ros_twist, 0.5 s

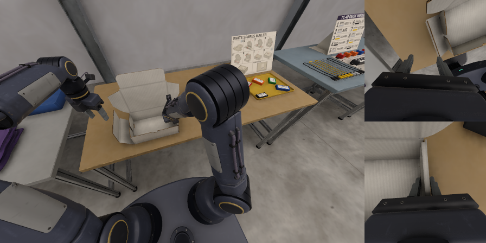R 507 -125 23, 48 -16 -86, -1 -99 17, 24. L 496 225 180, 0 -1 -100, -49 -87 0, 61. Base. Head -18 52. Camera 42 -22 598, 58 -19 -79, -31 -95 0

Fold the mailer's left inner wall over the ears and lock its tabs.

right_twist: {linear: {x: 0.000, y: 0.001, z: 0.000}, angular: {x: 0.00, y: 0.00, z: 0.00}}
right_gripper: {position: 0.024}
left_twist: {linear: {x: 0.022, y: 0.049, z: -0.117}, angular: {x: -0.05, y: -0.21, z: 0.89}}
left_gripper: {position: 0.061}
cmd_vel: {linear: {x: 0.000, y: 0.000}, angular: {z: 0.000}}
head: {pan: 0.00, tilt: 0.00}
